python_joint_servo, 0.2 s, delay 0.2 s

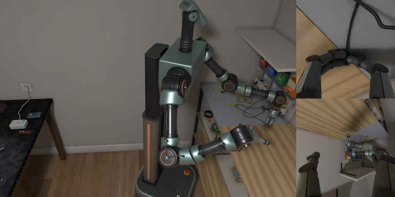R joints 11 41 122 86 -80 -127, 476 -178 286, 30 76 -58, -93 36 0, 126, tips 0 -75 146, 12 74 147, -12 74 147. L joints 41 6 47 4 -87 -110, 620 293 -1, 1 0 -100, 28 96 0, 4, tips 0 12 128, 12 -7 130, -12 -11 129. Torso joints 799. Base. Camera 324 -1097 1096, -32 73 -60, 91 40 0
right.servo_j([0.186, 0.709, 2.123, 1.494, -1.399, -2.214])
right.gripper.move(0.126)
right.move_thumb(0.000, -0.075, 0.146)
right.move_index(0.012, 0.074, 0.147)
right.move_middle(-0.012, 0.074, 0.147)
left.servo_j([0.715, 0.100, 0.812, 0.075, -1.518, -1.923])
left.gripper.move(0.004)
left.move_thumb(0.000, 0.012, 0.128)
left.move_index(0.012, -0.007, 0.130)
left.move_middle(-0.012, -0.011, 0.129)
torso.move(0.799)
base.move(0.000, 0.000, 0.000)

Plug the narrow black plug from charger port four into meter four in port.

right.servo_j([0.185, 0.710, 2.126, 1.494, -1.398, -2.212])
left.servo_j([0.588, 0.130, 1.243, 0.117, -1.813, -1.846])
left.gripper.move(0.000)
left.move_thumb(0.000, -0.006, 0.116)
left.move_index(0.012, 0.010, 0.120)
left.move_middle(-0.012, 0.004, 0.121)
